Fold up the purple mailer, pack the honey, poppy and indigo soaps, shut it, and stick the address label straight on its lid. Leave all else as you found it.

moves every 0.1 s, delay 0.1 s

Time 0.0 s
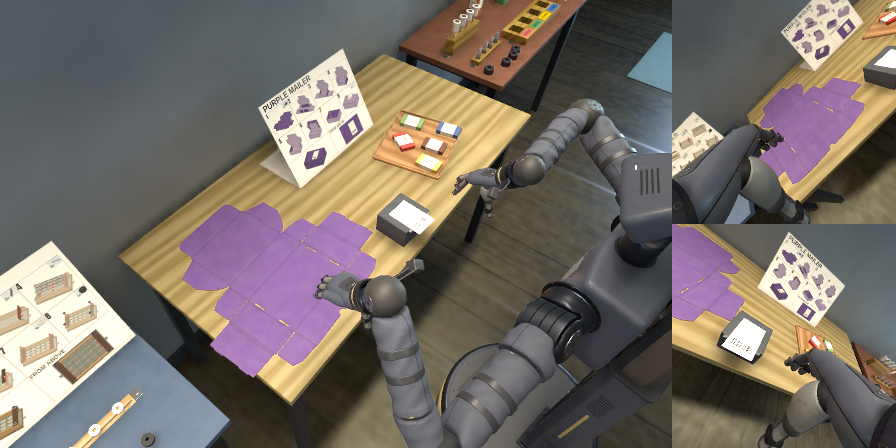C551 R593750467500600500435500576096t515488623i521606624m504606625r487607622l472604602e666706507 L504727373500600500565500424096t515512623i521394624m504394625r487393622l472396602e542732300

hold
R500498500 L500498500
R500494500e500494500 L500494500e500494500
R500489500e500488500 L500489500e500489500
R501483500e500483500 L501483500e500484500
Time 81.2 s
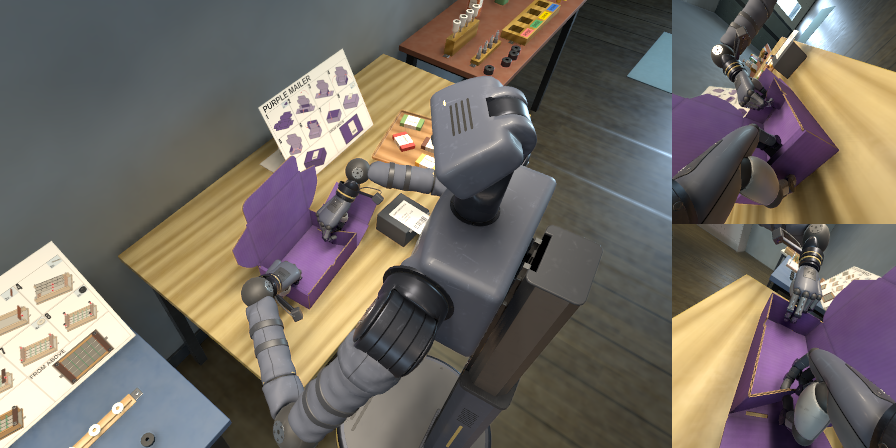C551 R495783461500599488425492435000t510536606i520549606m507545562r490543556l478542551e588738473 L464781418489597523444513418012t515469623i524442624m506442623r490457552l478459552e478740315

Lt500501501m499508497
Li498514493m499509496
Lt501498499i498516491m500511494
Lt501496498i500517490m501513492
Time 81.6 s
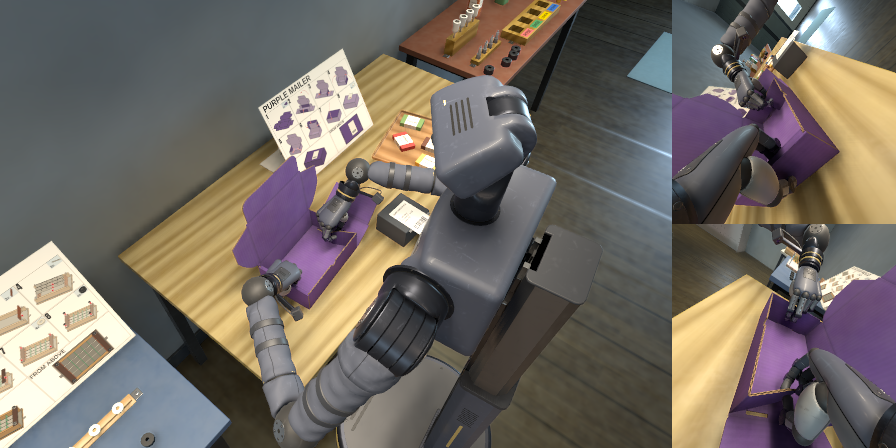C551 R495783461500599488425492435000t510536606i520549606m507545562r490543556l478542551e588738473 L464782418489597522444513418006t515471624i520450622m504449621r490457553l478459552e478740315

hold
Lt501496499i500503498m501500499
Lt502493499i501504498m501499499
Lt503489499i501507497m500499499
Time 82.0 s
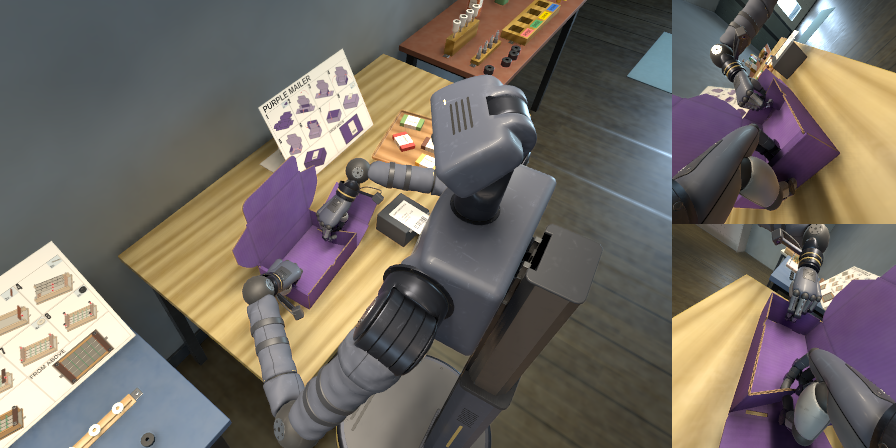C551 R495783461500599488425492435000t510536606i520549606m507545562r490543556l478542551e588738473 L465782419489597522444513418006t514473623i520452621m505452620r490457553l478459552e478740316

Lt504487499i500510495m500502499
Li498513493m499504499
Li496515491m500506498
L497520493
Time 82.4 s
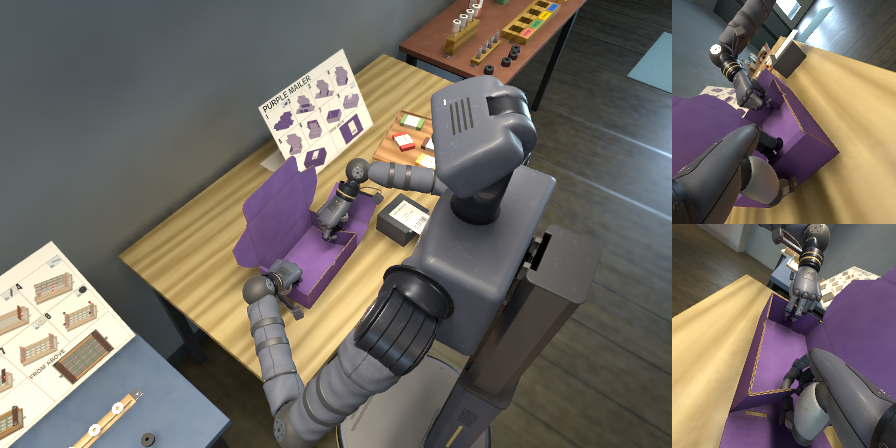C551 R495783461500599488425492435000t510536606i520549606m507545562r490543556l478542551e588738473 L465782418489597522444512418005t515471625i524452621m504450621r490457553l478459552e478740316

L497522494496499497500
L498523494t502497497i498505497m500502498
L498525494496500497500t502496496i498508496m500503498
L499526494496500497500t503496496i498511494m500504497
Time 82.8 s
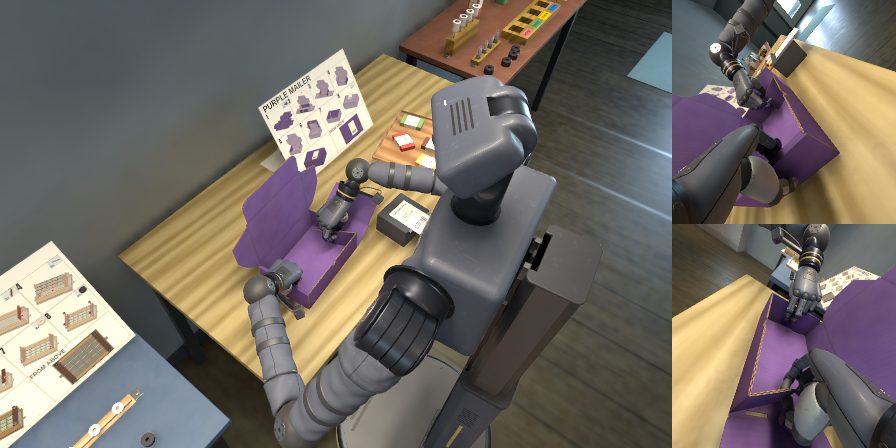C551 R495783461500599488425492435000t510536606i520549606m507545562r490543556l478542551e588738473 L465782418488597521445511417005t515472624i521452621m504451621r490457553l478459552e478740316

L499527494t503493497i500513493m501505497
Lt503490498i498514491
Lt503487500i497514491
L498526492
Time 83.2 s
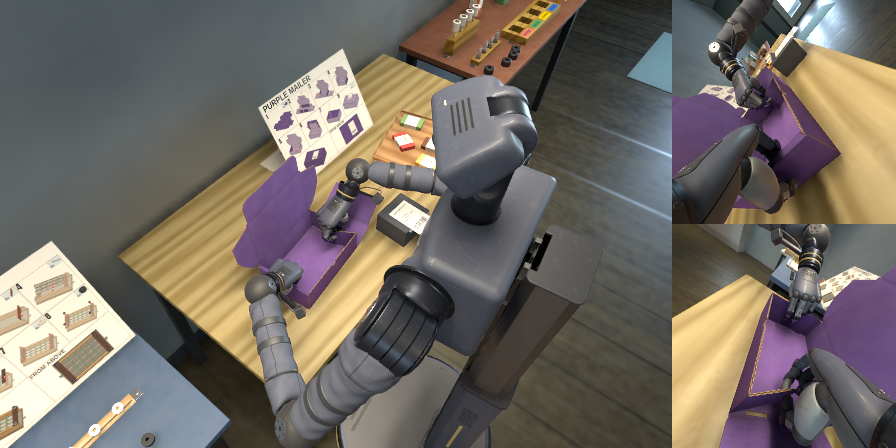C551 R495783461500599488425492435000t510536606i520549606m507545562r490543556l478542551e588738473 L465782419488597521445511417005t515474622i520454620m505453619r490457551l478459552e478741316

hold
Lt501496499i500501500m500499501r500500502
L497522492t500499499i499500500r500500501
L497517492t500501500m500500499r499500500
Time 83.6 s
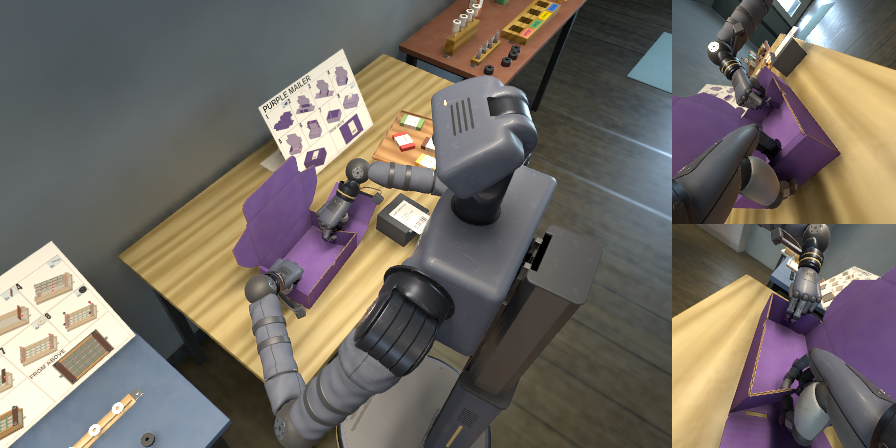C551 R495783461500599488425492435000t510536606i520549606m507545562r490543556l478542551e588738473 L465782419488597521445511417006t515474624i521453620m506452620r490457552l478459552e478741316

L496513492t500502499i500499499m500499499r500499500
L495508492t500503500i500498500m500497500r501500500
L496502494t501503500i500497500r500500501
L497498496499500498500i501494502m500493502r500501502l500500501
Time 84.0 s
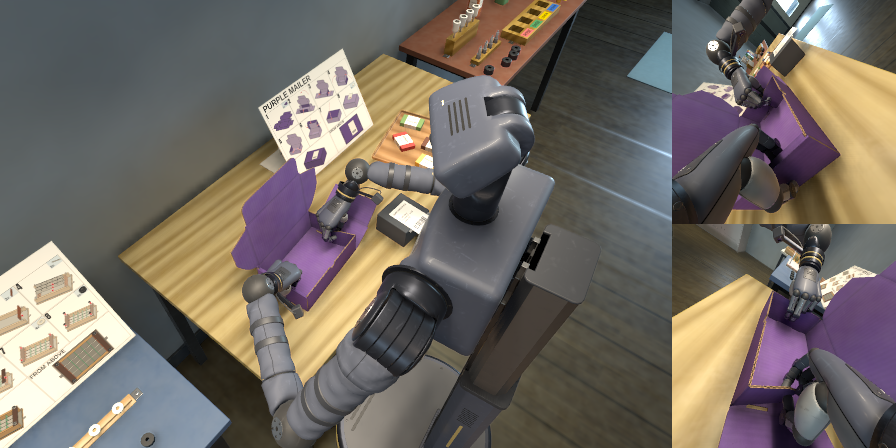C551 R495784461500599488425492435000t510536605i520549606m507545562r490543556l478542551e588738473 L464782417489598518445509417012t515477624i520451620m506450619r490457551l478459552e477740316

L497494498498499500500t500499500i501495501
L498491500497499501500t500496500i501492502m500492502r500502506l501502502
L499494500t500495500i502491503m501492503l501502503
Li502491503m501492503r500501508l500501502
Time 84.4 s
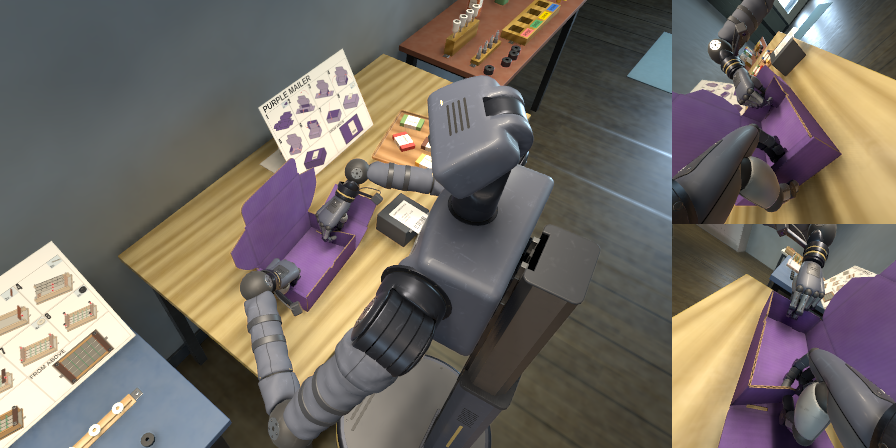C551 R495784461500599488425492434000t510536606i520549606m507545562r490543556l478542551e588738473 L463779416489598515445506417018t515476624i521443622m506442622r490459556l478460554e476739316

Li502493502r500501504l500500502
Lm500497502r500500506
Rt508515492i503488492 L500501501499500501500t500496501i501502501m500502502r500500505l501500504
R500505500t503505498i501496498 L500504500497499502500t500495501m500504501
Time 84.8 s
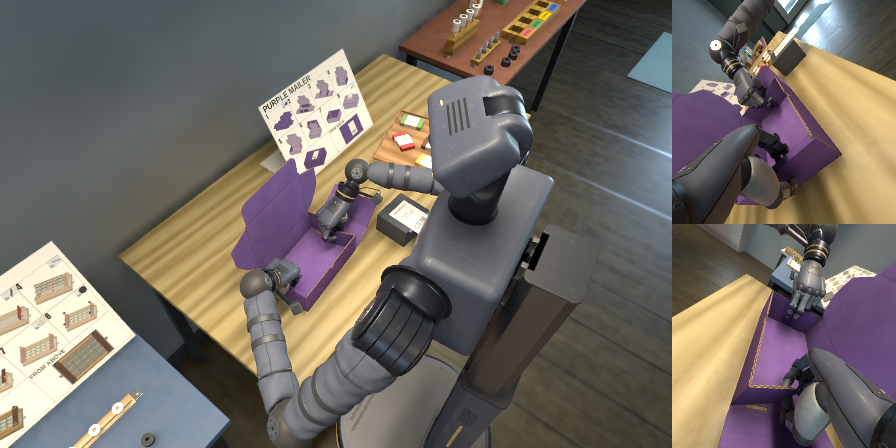C551 R495784461500599488425492435000t510536606i520549606m507545562r490543556l478542551e588738473 L463779416488598515445506417023t515473624i524435625m506435625r490460563l478461556e476739316

R500504500t500499500i500501500 L500506500496499502500t500495500i500505500m500505500
R500503500t500498500i500502501 L500508499494500503500t500493498i499503499m500503498
R500501500t500496501i499504501 L500509498494500503500t502480493i498508497m499508496r500499498l500500498
R500500500t500495500i499505500 L500511497494499503500t504470487i498513495m499512494r500500497
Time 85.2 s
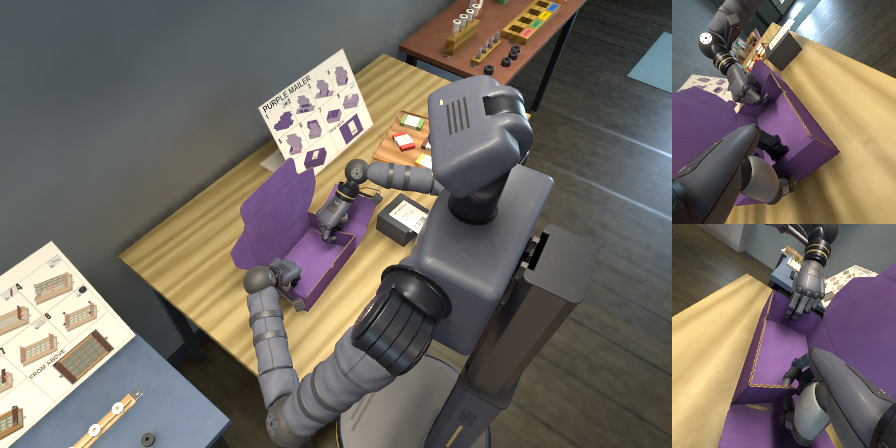C551 R495784461500599488425492435000t510535605i520550607m507545562r490543556l478542551e588738473 L463780416484598509446499416015t515469624i524439625m506440625r490460565l479461559e475739317

R500496500t503489500i498515500m500500504r500498503l501498504 L500512497494499503500t504469486i498513495m499512494r500500497l501500497
R499480502t505493501i498513501m500498508r500499503l500499503 L501511498496499502500t504469486i498512495m499512495r500500498
R498464504t505498501m499497509r500498506l501498505 Lm500510496r500499498l501499498
R498456506t504502501i499503501m499499509r500499504l500500503 L501510498499500499500r500499498l500500498
